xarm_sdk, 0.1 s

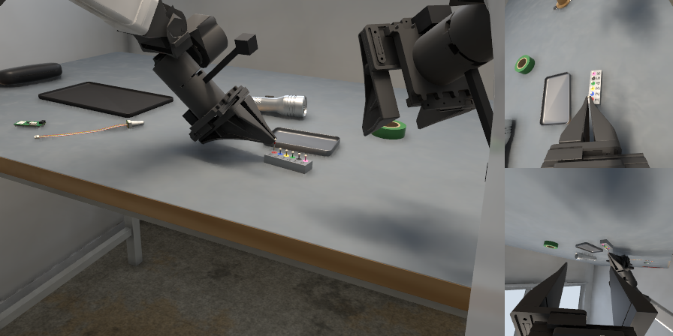R 630 -69 911, 45 68 -57, -84 54 -2, 75. L 656 137 840, 34 -61 -72, -94 -24 -25, 3. Camera 101 -252 1085, 73 55 -40, 61 -79 3
right.set_servo_cartesian([629.9, -68.5, 911.3, -177.7, 55.0, -120.7])
right.set_gripper_position(850)
left.set_servo_cartesian([656.5, 136.7, 839.8, -161.1, -40.7, -88.5])
left.set_gripper_position(32)

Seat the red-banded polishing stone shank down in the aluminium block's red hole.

left.set_servo_cartesian([658.1, 135.9, 841.2, -161.3, -41.7, -88.7])
left.set_gripper_position(16)
